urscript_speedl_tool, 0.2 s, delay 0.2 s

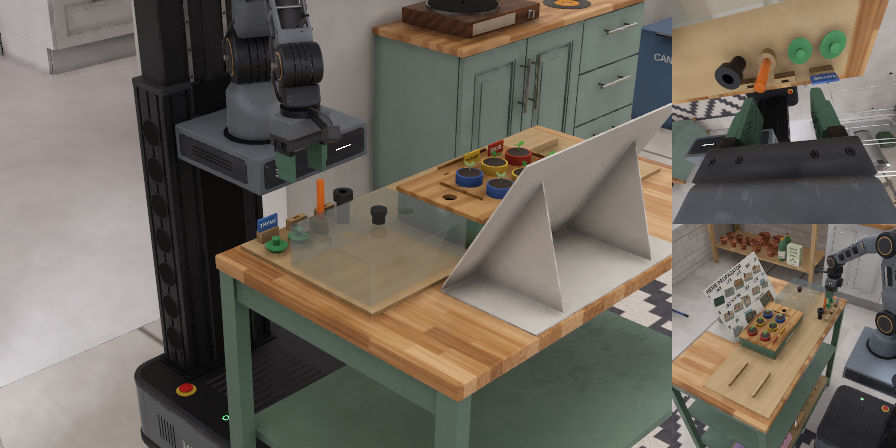R -66 699 1680, 0 100 0, -72 0 -69, 60. Camera 833, 0 43 90, 100 1 0

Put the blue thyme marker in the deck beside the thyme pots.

speedl(in_tool([-0.029, 0.087, 0.110, 0.00, 0.00, 0.00]), a=5)
rq_move(92)
